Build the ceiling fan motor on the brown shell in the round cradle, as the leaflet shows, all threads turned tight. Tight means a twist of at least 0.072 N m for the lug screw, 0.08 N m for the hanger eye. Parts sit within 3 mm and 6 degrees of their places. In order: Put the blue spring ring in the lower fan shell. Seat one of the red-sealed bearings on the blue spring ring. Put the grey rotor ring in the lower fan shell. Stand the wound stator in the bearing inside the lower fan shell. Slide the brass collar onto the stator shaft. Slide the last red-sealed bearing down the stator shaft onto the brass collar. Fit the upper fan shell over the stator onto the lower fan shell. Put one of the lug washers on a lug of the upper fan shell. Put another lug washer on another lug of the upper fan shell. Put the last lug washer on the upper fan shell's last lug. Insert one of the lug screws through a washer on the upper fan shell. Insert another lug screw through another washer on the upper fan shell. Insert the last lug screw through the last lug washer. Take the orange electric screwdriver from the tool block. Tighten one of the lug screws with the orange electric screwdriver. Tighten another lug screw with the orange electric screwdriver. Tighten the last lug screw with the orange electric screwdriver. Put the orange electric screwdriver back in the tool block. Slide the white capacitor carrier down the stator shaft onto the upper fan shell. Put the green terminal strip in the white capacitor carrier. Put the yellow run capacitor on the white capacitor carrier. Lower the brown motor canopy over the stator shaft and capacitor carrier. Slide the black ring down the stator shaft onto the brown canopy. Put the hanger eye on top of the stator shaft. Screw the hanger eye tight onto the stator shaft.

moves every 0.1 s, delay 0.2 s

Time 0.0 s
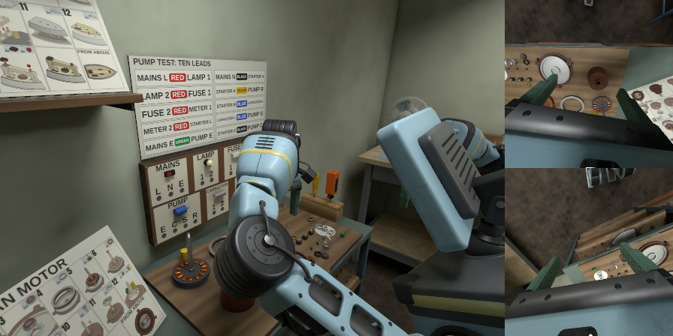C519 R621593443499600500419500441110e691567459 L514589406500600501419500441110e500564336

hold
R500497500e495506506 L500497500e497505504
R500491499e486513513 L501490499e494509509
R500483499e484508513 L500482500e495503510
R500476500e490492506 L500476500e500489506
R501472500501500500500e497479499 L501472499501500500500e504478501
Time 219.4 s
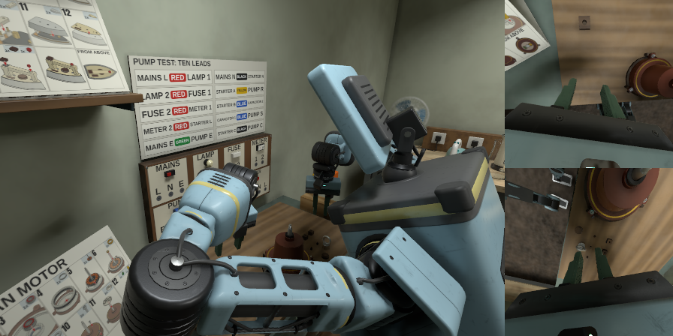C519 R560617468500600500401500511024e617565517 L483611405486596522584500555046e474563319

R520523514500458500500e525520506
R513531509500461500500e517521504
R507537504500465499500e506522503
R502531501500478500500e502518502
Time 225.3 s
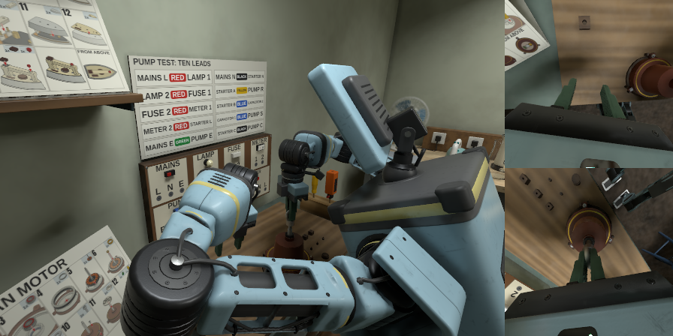C519 R530611446500600500538500407008e583567502 L484611405486597522584500555046e474563319

R500504500
R500503500
R500502500
R500500500
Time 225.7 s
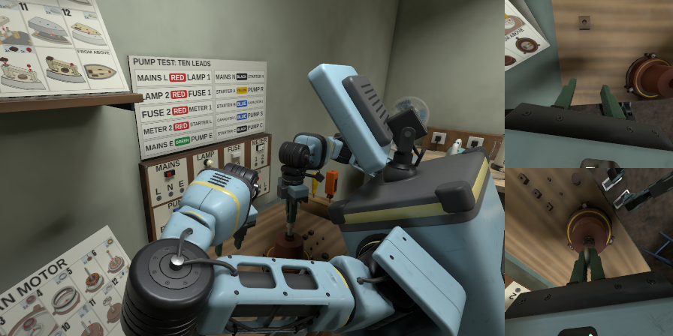C519 R530612447500600500538500407008e583568502 L484611405486597522584500555046e474563319

hold
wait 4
R500500500500522500500
R500500500500544500500
R500500500500552500500e503489499
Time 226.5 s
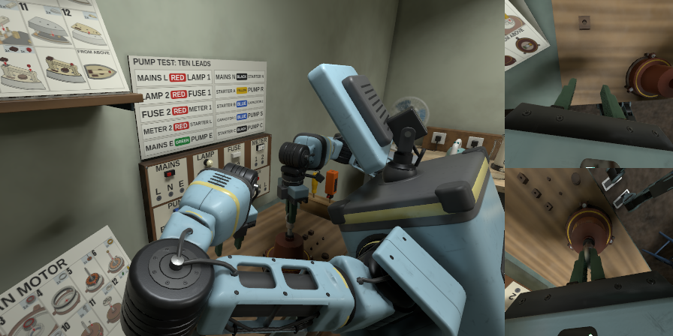C519 R530612447500600500538500407008e583568502 L484611405486597522584500555046e474563319

R500500500500553500500
R500500500500553500500
R500500500501553500500
R500500500501554500500e503486497
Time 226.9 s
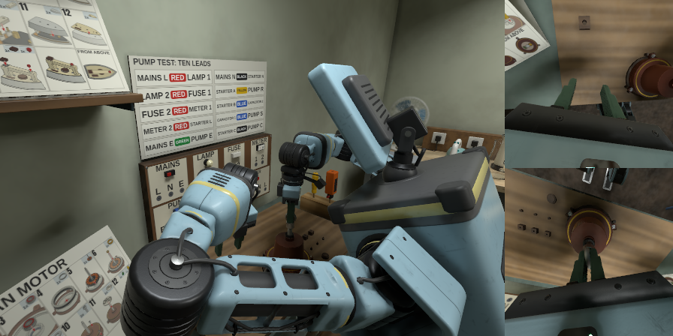C519 R530612446500600499459499409008e585563502 L484611405486597522584500555046e474563319

R500500500501553500500
R500499501501553500500
R500499501501553500500e503486496
R500499501501553500500
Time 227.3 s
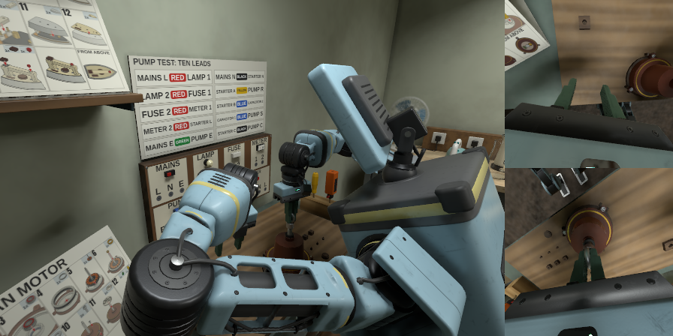C519 R530613446500600500406500466008e586558501 L484611405486597522584500555046e474563319

R500499500501553500500
R500499500501553500500e503484494
R500499500501554500500
R500499501501553500500
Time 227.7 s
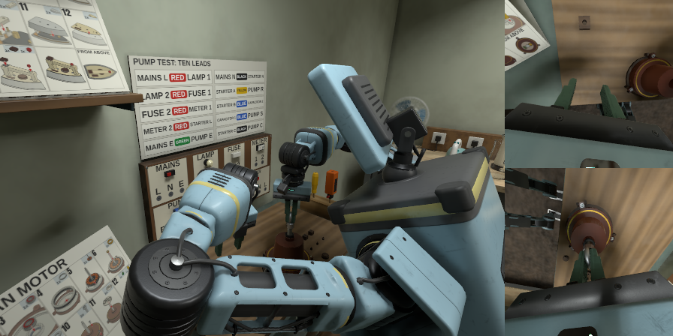C519 R530613446500600499409500543008e587553499 L484611405486597522584500555046e474563319

R500499501501553499500e503485493
R500499500501552499500
R501499500501553500500
R501499500501554500500e504482490
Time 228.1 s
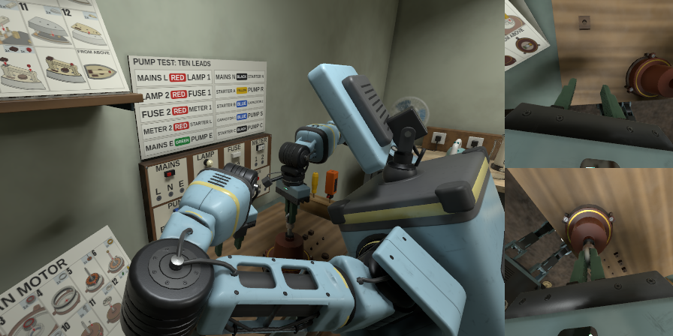C519 R530613447500600499466501594008e589547496 L484611405486597522584500555046e474563319

R500499500500553499500
R500499500500553499500
R500499500501553500500e504481487
R501499500500553500500
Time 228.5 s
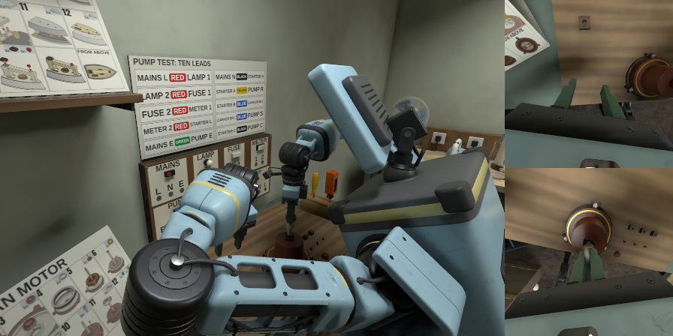C519 R530613447500600500543501590008e590540492 L484611405486597522584500555046e474563319

R500499500500553500500
R500498500500552499500e503481482
R500498500500552500500e503485486
R500498499500550500500e502492492
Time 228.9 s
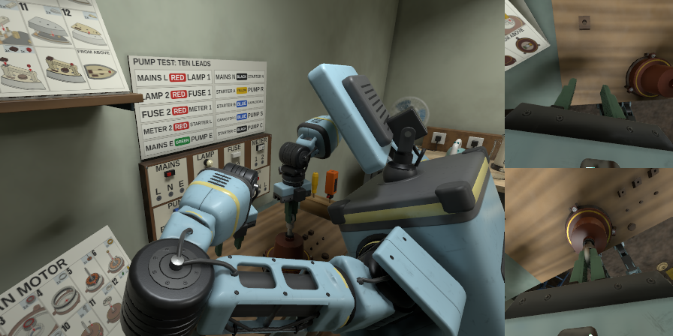C519 R530613447500600500595500532008e591532486 L484611405486597522584500555046e474563319

R500498500500549500500
R500498500500534500500
hold
hold
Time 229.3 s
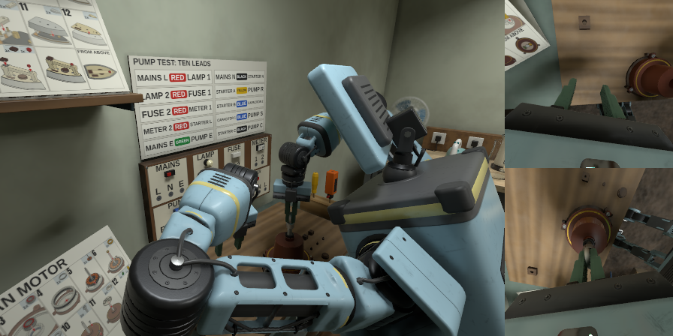C519 R530613447500600500592500462008e592528481 L484611405486597522584500555046e474563319

R500498500500500500500
hold
R500500500
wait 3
R500500500500500500539
hold
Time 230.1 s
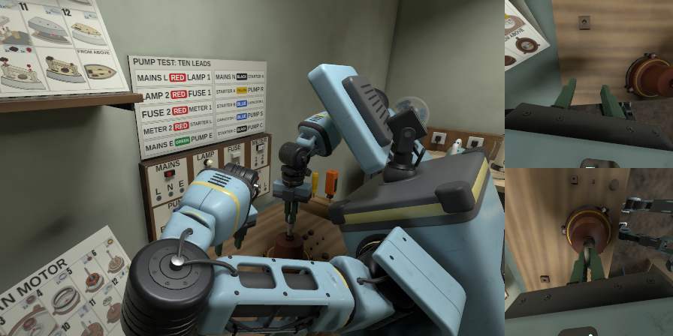C519 R530613447500600500590500457008e592528481 L484611405486597522584500555046e474563319

hold
hold
hold
hold
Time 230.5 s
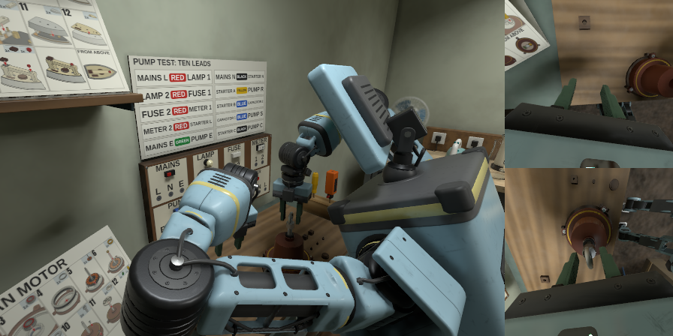C519 R530613447500600500590500457047e592528481 L484611405486597522584500555046e474563319

hold
R500500500500486500500e498514515
R500499500499464500500e494533533
R500500501499450500500e492542536
R500500501500446500500
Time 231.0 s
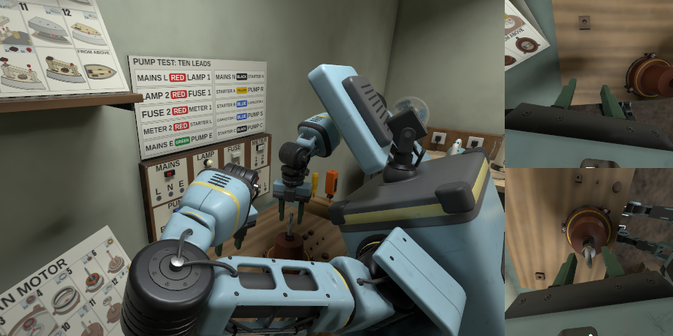C519 R530613446500600500598500481047e591534488 L484611405486597522584500555046e474563319

R500501500500445500500
R500499499500445500500
R500500500500445500500
R500501500500445500500
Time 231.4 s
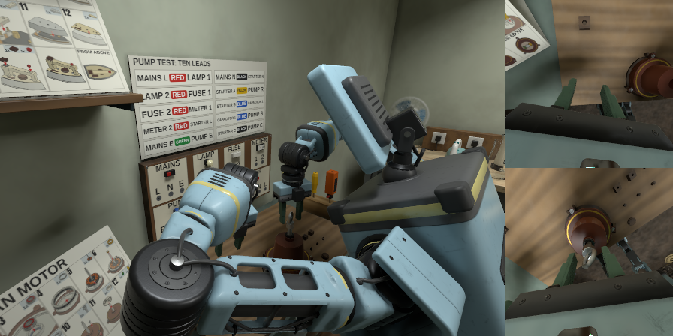C519 R530613446500600500582500558047e589546496 L484611405486597522584500555046e474563319

R500501500500444500500
R500500500500444500500
R500500500499445500500e498512505
R500500500499445500500
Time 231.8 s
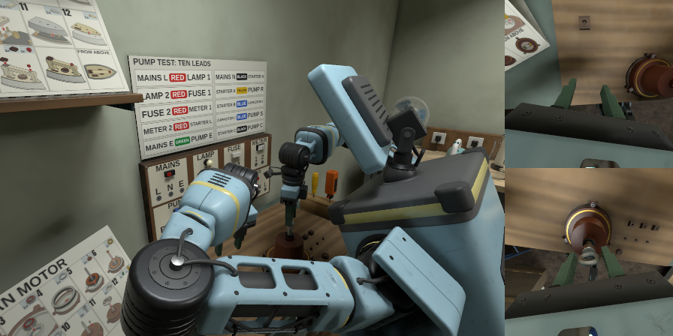C519 R530613447500600500513500599047e587553499 L484611405486597522584500555046e474563319

R500500500500445500500
R500501500500444500500
R500501499500445500500e497510502
R500500500500447500500e498504500
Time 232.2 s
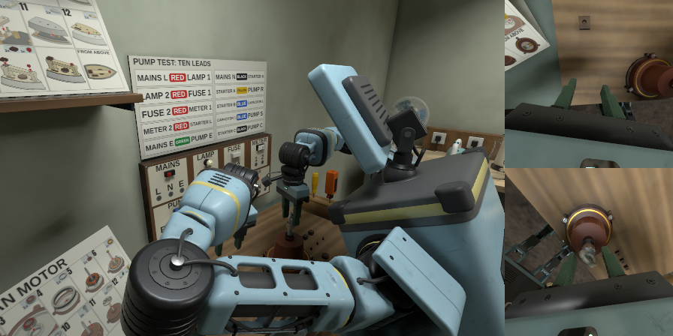C519 R530613447500600500436500577047e586559501 L484611405486597522584500555046e474563319

R500500500500446500500
R500500500500446500500
R500500500500445499500e496511501
R500500500500445499500
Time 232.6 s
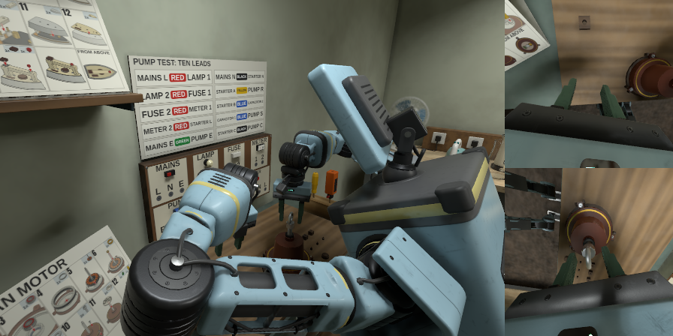C519 R530613447500600500400500508047e585562501 L484611405486597522584500555046e474563319

R500500499499445500500
R500501500499444500500e499509502
R500500500500445500500
R500500500500445500500
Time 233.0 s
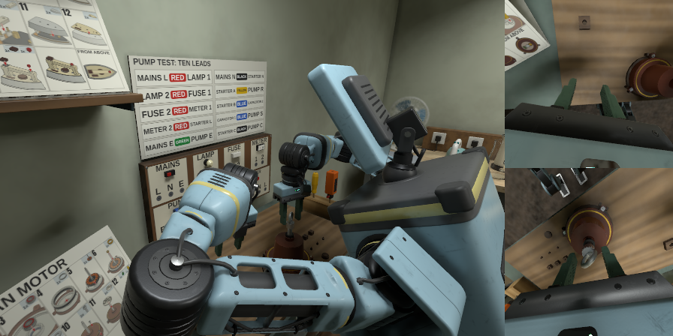C519 R530613446500600499420499440047e584566502 L484611405486597522584500555046e474563319

R500500500500445500500
R500501500500444500500
R500500500500444500500e497507499
R500500500500445500500
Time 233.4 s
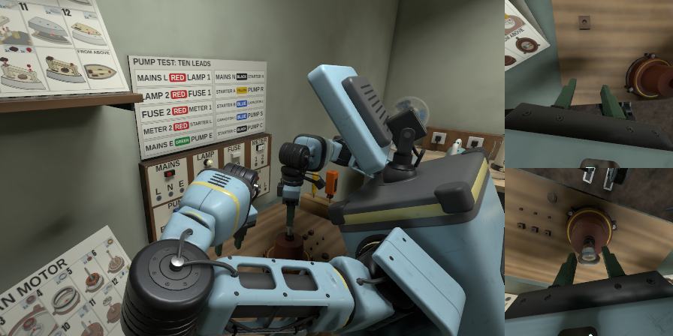C519 R530613447500600500489500401047e583570502 L484611405486597522584500555046e474563319

R500500500500457500500
R500501500500478499500
hold
R500500500500500500500
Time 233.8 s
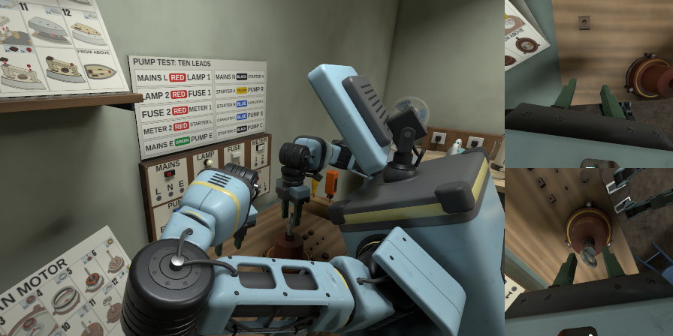C519 R530613447500600500556500417047e582574502 L484611405486597522584500555046e474563319

hold
R500500500500501500460
R500500500500500500460
R500500500500500500460
R500500500500500500469
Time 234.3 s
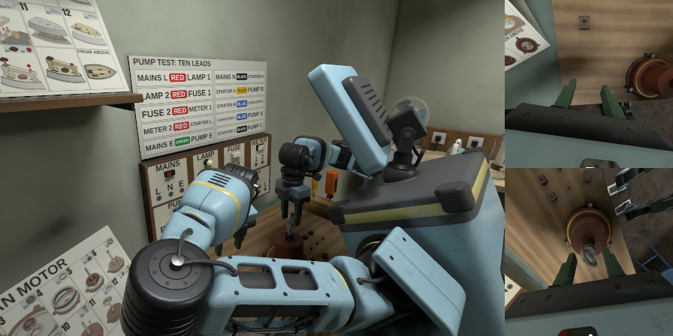C519 R530613447500600500556500417039e582574502 L484611405486597522584500555046e474563319

hold
hold
R500500500500512500500
R500500500500534500500e502492500
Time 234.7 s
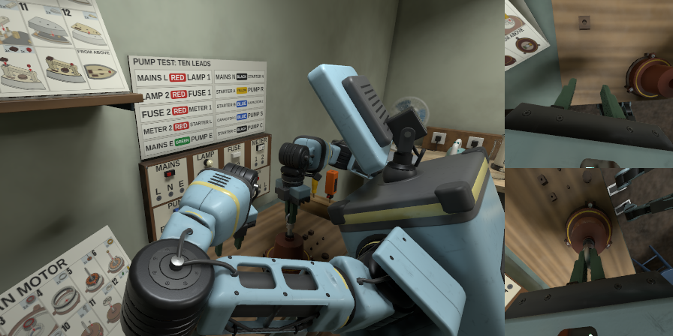C519 R530613447500600500556500417008e582574502 L484611405486597522584500555046e474563319

R500500500500550500500
R500500500500555500500
R500500500500555500500
R500500500501555500500e502490500
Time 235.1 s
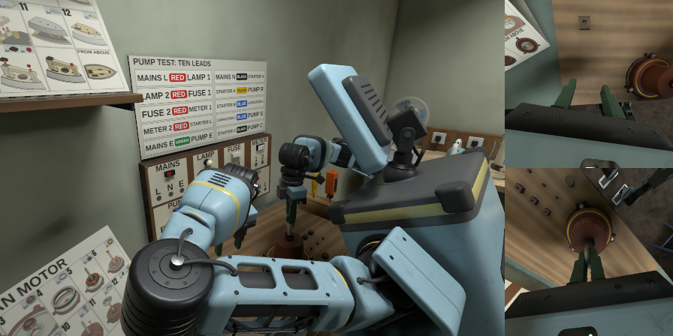C519 R530613447500600500506500400008e583571502 L484611405486597522584500555046e474563319

R500500500501555500500
R500500500501556500500
R500500501500556500500e503489499
R500500501501555500500
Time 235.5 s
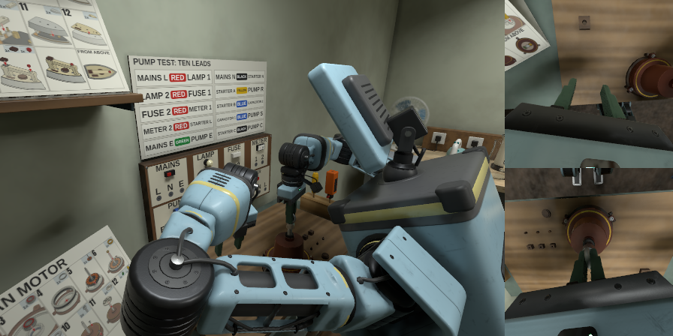C519 R530613446500600500440500420008e583568502 L484611405486597522584500555046e474563319

R500500500501555500500
R500499500501555500500e503486497
R500499500501554500500
R500499500501555500500
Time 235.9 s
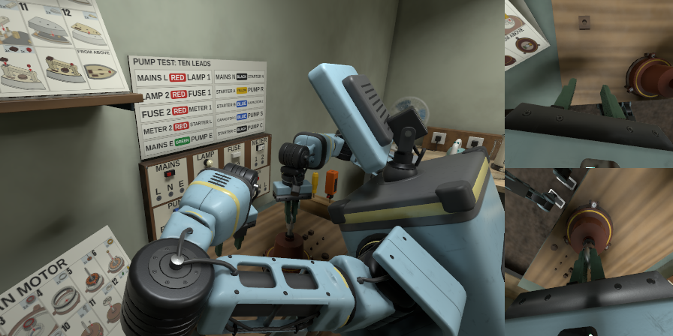C519 R530613446500600499400500501008e585562501 L484611405486597522584500555046e474563319

R500499500501555500500
R500499501501555500500e504484496
R500499501501555500500
R501499500501556500500
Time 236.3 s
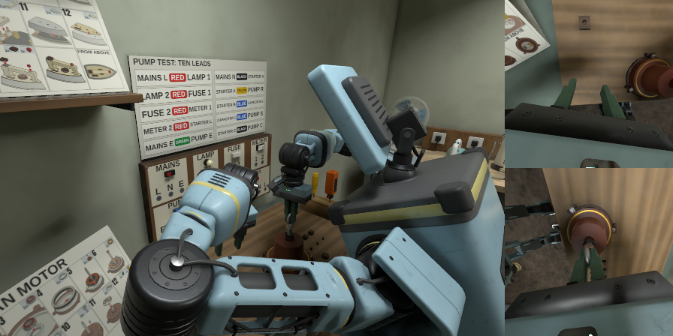C519 R530613446500600499425500566008e586559501 L484611405486597522584500555046e474563319

R500499500501556499500e503484494
R500499500500555499500
R500499500500554499500
R501499500501555500500
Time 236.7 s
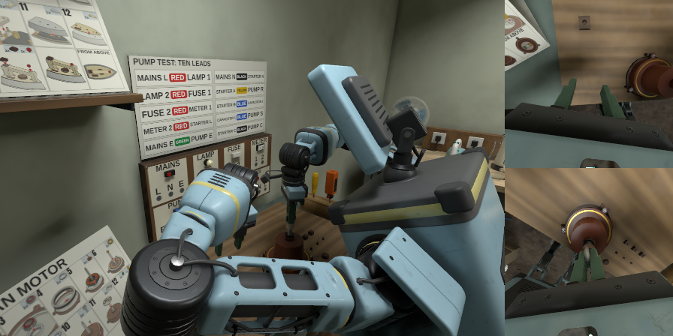C519 R530613447500600499508501600008e588551498 L483611405486597522584500555046e474563319

R501499500500556500500e504482491
R500499500500555500500
R500499500500555499500
R500499500500555499500
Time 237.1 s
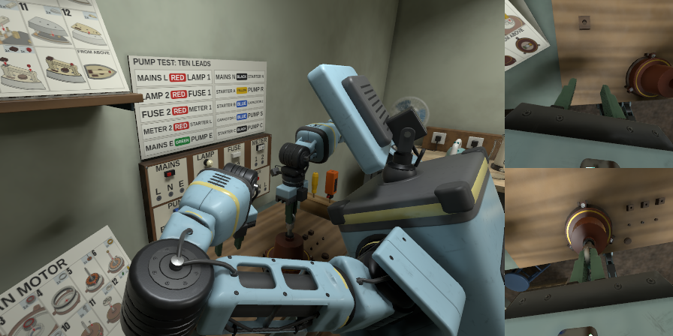C519 R530613447499600500578501562008e589544495 L484611405486597522584500555046e474563319

R500499500500555500500e504481487
R500499500500555500500
R500498500500543500500
R500498500500521500500
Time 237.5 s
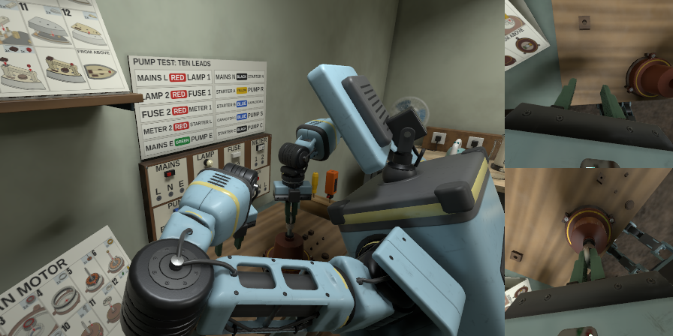C519 R530613447500600500599500485008e591536490 L484611405486597522584500555046e474563319

R500498500500505500500
hold
hold
hold
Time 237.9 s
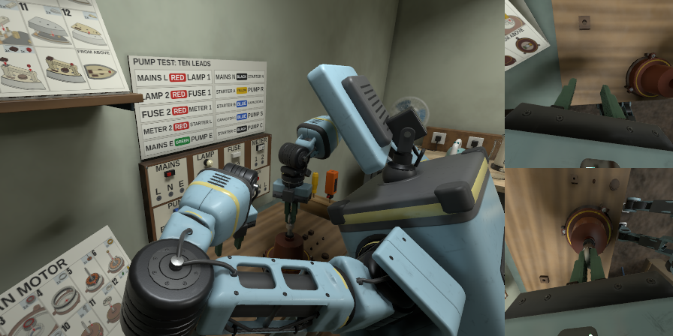C519 R530613447500600500590500457008e591535488 L483611405486597522584500555046e474563319

hold
R500497500
hold
hold
R500496500500500500539
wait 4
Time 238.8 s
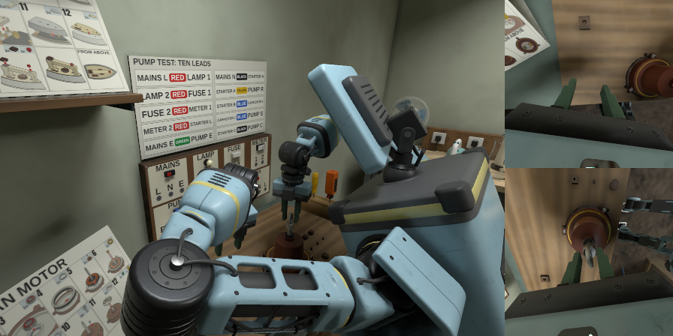C519 R530612447500600500590500457042e591534488 L484611405486597522584500555046e474563319

hold
R500501499500488500500
R500501499500466500500
R500501500500450500500
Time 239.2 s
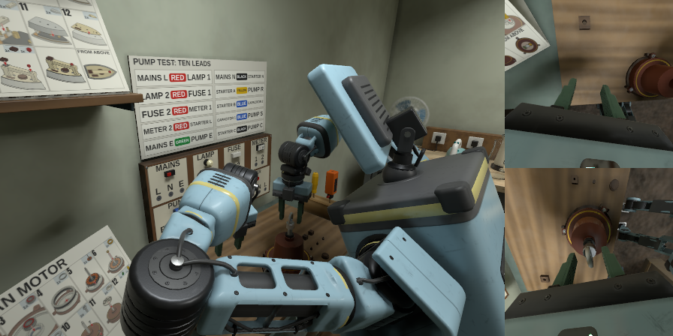C519 R530612447500600500591500459047e591535488 L484611405486597522584500555046e474563319

R500501501500445500500
R500500500500445500500
R500500500500445500500e497515509
R500500500500444500500
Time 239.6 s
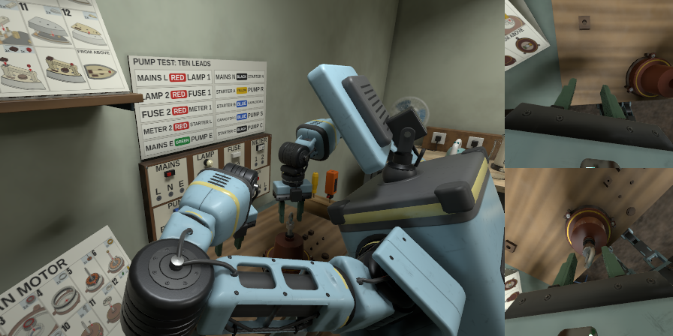C519 R530613447500600500592500539047e589543494 L484611405486597522584500555046e474563319

R501500500500445500500
R500500500500445500500
R500501500500445500500e497513506
R500501500499444499500
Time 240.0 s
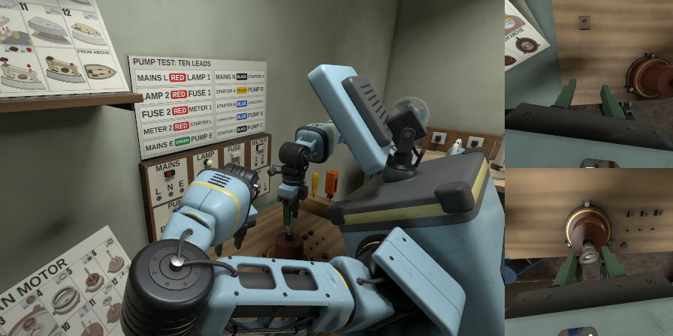C519 R530612447500600500544500590047e588548497 L484611405486597522584500555046e474563319

R500500500500445499500
R500500500500445500500
R500500499499445500500
R500500500499445500500e497512503
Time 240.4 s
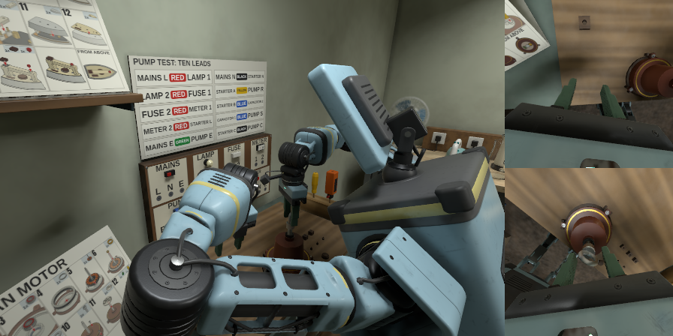C519 R530612447500600500454500589047e586556500 L484611405486597522584500555046e474563319

R500500500500446500500
R500500500500445500500
R500501500500444500500
R500501500499444500500e498510502
